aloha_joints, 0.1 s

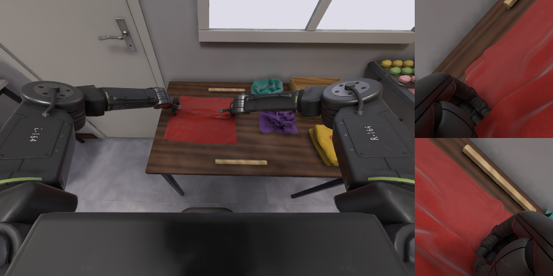R joints 86 26 -120 82 44 -48 90, 615 -129 770, 1 0 -100, 100 -7 1, 0, tips 15 40 98, 17 52 103, 4 54 103, -10 57 102, -23 59 92. L joints 86 30 -120 74 55 -33 65, 644 169 773, 1 1 -100, -99 13 -1, 26, tips 12 -16 105, 18 -55 105, 3 -54 105, -11 -55 102, -23 -57 92. Torso joints 677. Base. Head 0 58. Camera 122 0 1333, 53 0 -85, 0 -100 0
[1.494, 0.529, -2.094, 1.295, 0.954, -0.578, 1.141, 0.32, 0.012, -0.016, 0.105, 0.018, -0.055, 0.105, 0.003, -0.054, 0.105, -0.011, -0.055, 0.102, -0.023, -0.057, 0.092, 1.499, 0.460, -2.100, 1.434, 0.773, -0.829, 1.573, 0.00, 0.015, 0.040, 0.098, 0.017, 0.052, 0.103, 0.004, 0.054, 0.103, -0.010, 0.057, 0.102, -0.023, 0.059, 0.092, 0.677, 0.000, 0.000, 0.000, 0.002, 1.011]

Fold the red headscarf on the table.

[1.484, 0.525, -2.094, 1.284, 0.944, -0.571, 1.147, 0.16, 0.013, -0.025, 0.103, 0.018, -0.049, 0.104, 0.003, -0.052, 0.104, -0.011, -0.048, 0.102, -0.023, -0.051, 0.092, 1.494, 0.456, -2.100, 1.425, 0.775, -0.825, 1.570, 0.01, 0.015, 0.047, 0.096, 0.017, 0.042, 0.101, 0.004, 0.048, 0.103, -0.010, 0.051, 0.102, -0.023, 0.053, 0.092, 0.677, 0.000, 0.000, 0.000, 0.003, 1.010]
